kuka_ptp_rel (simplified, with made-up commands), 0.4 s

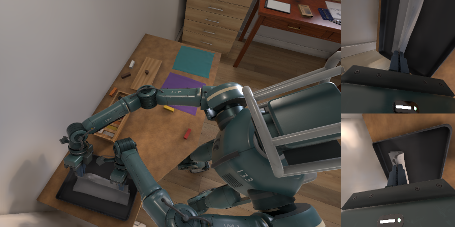R joints 80 24 -75 50 -82 65 -130, 678 -131 64, 28 49 -82, -42 -71 -57, 3. L joints 101 -15 -114 60 -92 96 -138, 517 -33 68, 28 49 -83, -42 -71 -56, 2. Torso joints 294. Base. Camera 370 64 808, -16 -45 -88, -97 26 5

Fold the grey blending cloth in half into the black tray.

R: PTP_REL {A1 -1.68, A2 2.14, A3 -0.69, A4 2.17, A5 -0.70, A6 -0.67, A7 -0.43}
R: GRIP(0.5)
L: PTP_REL {A1 -2.35, A2 -1.44, A3 0.18, A4 -1.38, A5 0.07, A6 -1.58, A7 1.06}
L: GRIP(0.0)
